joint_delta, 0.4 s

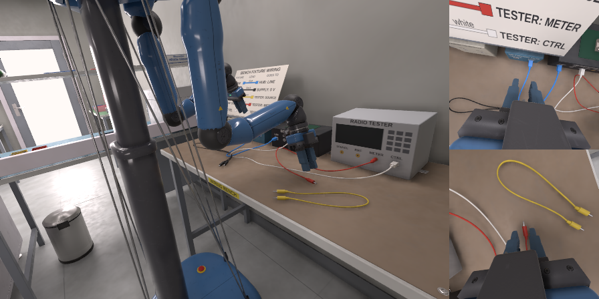R joints 3 -9 110 -23 -103 91, 368 -312 60, -6 -37 -93, -99 15 0, 24. L joints -9 0 128 -4 -103 7, 479 166 203, 41 0 -91, 0 -100 0, 24. Torso joints 801. Base. Camera -255 -742 403, 52 79 -33, 81 -58 -11

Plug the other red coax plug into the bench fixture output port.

R499501438504554529500 B500500500
